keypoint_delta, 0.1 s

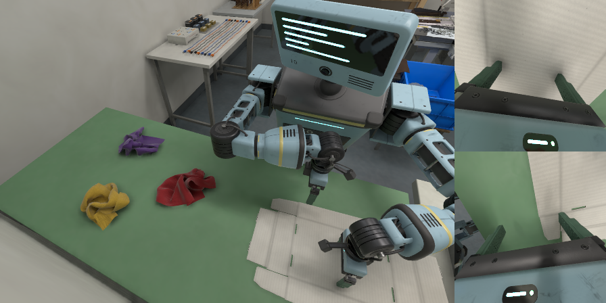R 268 666 426, -1 100 0, -32 0 -95, 110. L 314 736 195, 0 100 0, 32 0 95, 110. Base. Camera 751, -4 73 68, 100 5 0

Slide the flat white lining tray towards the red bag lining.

R504502497502500498499500498 L469509527503499505499501497 B500500500
